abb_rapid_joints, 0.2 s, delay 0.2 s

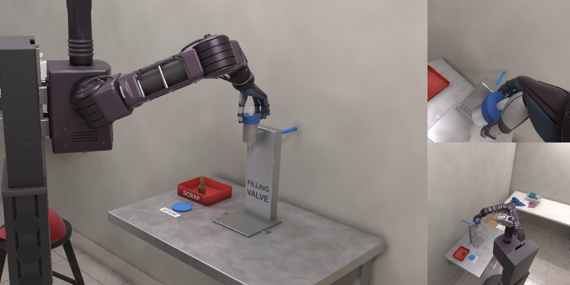R joints 119 26 -114 101 -95 49 -129, 535 8 346, 0 0 -100, 88 48 0, 68, tips 13 -1 104, 18 79 105, 4 80 106, -10 80 102, -24 80 90. Torso joints 634. Base. Camera -78 -1536 775, 30 91 -29, 95 -30 3
MoveAbsJ [118.9,26.0,-113.8,100.6,-94.8,49.2,-128.6], vmax, fine, tool0;
g_MoveTo 68.2;
Set_thumb [12.6,-1.0,104.4];
Set_index [17.8,79.5,105.3];
Set_middle [3.5,80.1,105.7];
Set_ring [-10.1,79.5,102.1];
Set_little [-23.7,80.3,89.7];
Set_torso [634.0];
Set_base [0.0,0.0,0.0];

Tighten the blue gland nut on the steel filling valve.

MoveAbsJ [118.8,25.7,-113.7,100.3,-94.6,49.2,-128.6], vmax, fine, tool0;
g_MoveTo 43.5;
Set_thumb [12.6,11.9,104.4];
Set_index [17.8,66.3,105.3];
Set_middle [3.5,67.2,105.5];
Set_ring [-10.1,66.5,102.1];
Set_little [-22.7,69.3,91.7];
Set_base [0.0,0.2,0.0];
